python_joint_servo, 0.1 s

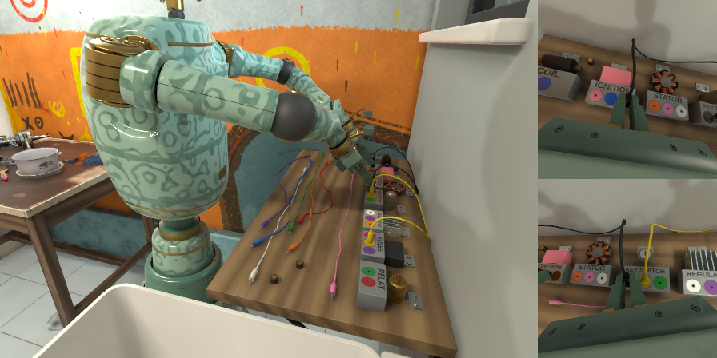R joints 84 -4 -104 76 59 -80 112, 556 105 68, 66 11 -74, 16 -99 0, 10. L joints 82 57 -102 104 47 -52 82, 575 284 63, 67 -8 -74, -11 -99 0, 9. Torso joints 351. Base. Camera 431 -759 433, -18 90 -40, 98 19 0
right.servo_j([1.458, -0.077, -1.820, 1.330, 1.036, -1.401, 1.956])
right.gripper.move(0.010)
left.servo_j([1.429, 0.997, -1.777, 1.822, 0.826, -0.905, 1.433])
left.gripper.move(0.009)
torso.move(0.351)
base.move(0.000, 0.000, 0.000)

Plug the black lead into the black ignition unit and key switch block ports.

right.servo_j([1.446, -0.080, -1.825, 1.320, 1.023, -1.392, 1.955])
right.gripper.move(0.000)
left.servo_j([1.416, 0.993, -1.776, 1.815, 0.812, -0.898, 1.438])
left.gripper.move(0.000)
